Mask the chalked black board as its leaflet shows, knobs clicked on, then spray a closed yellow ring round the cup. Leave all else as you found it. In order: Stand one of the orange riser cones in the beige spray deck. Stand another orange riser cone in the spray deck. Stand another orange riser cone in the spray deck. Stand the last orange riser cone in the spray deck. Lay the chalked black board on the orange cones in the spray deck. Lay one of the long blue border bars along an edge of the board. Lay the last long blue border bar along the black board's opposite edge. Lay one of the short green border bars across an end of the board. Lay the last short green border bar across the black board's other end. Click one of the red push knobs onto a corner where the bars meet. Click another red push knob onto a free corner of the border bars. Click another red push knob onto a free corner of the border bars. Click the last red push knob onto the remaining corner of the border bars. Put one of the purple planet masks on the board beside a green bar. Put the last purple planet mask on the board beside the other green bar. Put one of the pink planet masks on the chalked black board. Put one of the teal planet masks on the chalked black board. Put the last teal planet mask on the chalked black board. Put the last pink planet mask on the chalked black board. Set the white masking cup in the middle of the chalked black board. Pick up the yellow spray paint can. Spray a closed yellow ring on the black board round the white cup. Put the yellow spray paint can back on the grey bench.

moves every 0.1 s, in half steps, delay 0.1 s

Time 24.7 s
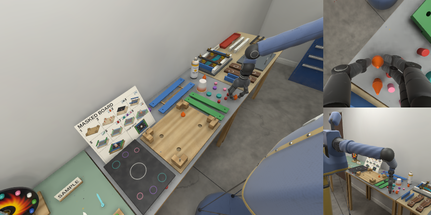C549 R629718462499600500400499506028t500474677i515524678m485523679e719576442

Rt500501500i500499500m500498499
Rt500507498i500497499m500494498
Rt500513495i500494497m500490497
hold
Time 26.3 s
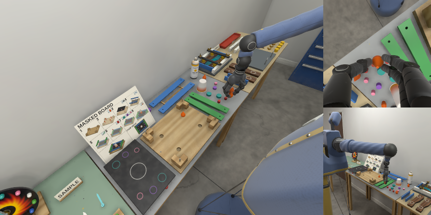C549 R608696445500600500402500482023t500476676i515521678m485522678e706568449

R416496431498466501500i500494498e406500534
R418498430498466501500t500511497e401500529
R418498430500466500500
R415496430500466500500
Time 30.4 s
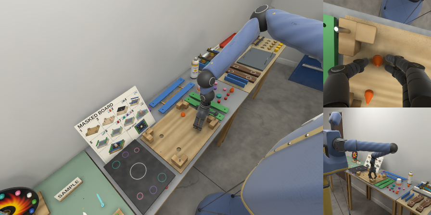C549 R551714399499600502445501416043t500467677i515532678m485532678e623580460

R501452502
R511446510
R526440524500498500500e551454507
R544452546502490499500e577456507
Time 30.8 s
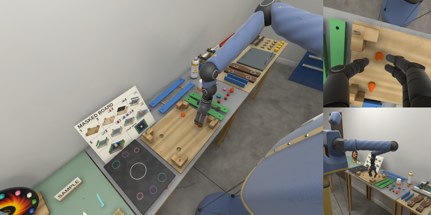C549 R552703401499600502445501416043t500467677i515532678m485532678e626574461

R563474565499482498500e609476507
R574492577499476498500e626490503
R575496581499474498500e620490498
R574500577501474497500e615490493
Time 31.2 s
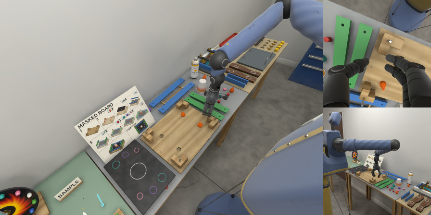C549 R566699416498600501458500409043t500467677i515532678m485532678e648567462

R572498576502476499500e617494488
R573496578502476499500e613498483
R575496578501474497500e607496480
R574496577499474498500e600494477
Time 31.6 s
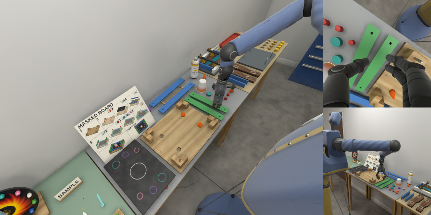C549 R582699434499600501476500403043t500467677i515532678m485532678e672565460

R574496579502474499500e594500474
R575498578502474499500e590504471
R574498577502474499500e578504471
R573496578502474499500
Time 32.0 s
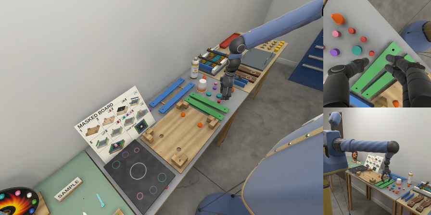C549 R599699452498600500496500400043t500467677i515532678m485532678e693565454

R573498575501474497500e571524471
R574498577501474497500e569526470
R574498577500476500500e558508472
R569500573502478499500
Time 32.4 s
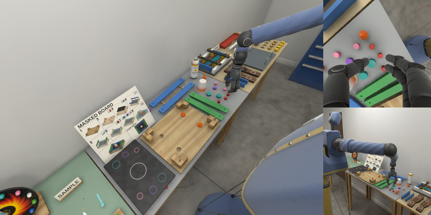C549 R615699469499600499516500401043t500467677i515532678m485532678e709568448

R562506563502480499500
R547516547502486499500
R530520531502494499500
R515516517502498499500
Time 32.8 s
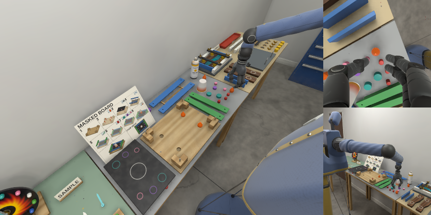C549 R627701481499600499528500404043t500467677i515532678m485532678e717569444

R505506504
hold
R500496496
hold
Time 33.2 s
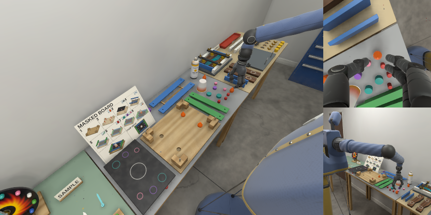C549 R629704484499600500529500404043t500467677i515532678m485532678e717569444

R500506496
R500522496
R499538498
R499550498e486534508
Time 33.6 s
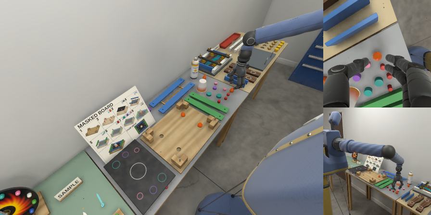C549 R629706484499600500528500404043t500467677i515532678m485532678e716570444

R500548496e488534507
R500538496
R499520498
R501506497
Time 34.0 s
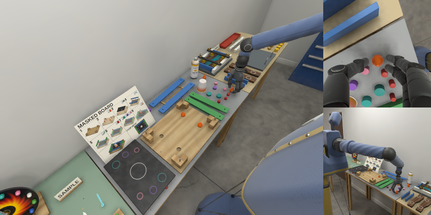C549 R629717484499600500528500404043t500467677i515532678m485532678e713576446

hold
hold
Rt500505500i500496500m500496500
hold
Rt500505500i500496500m500496500
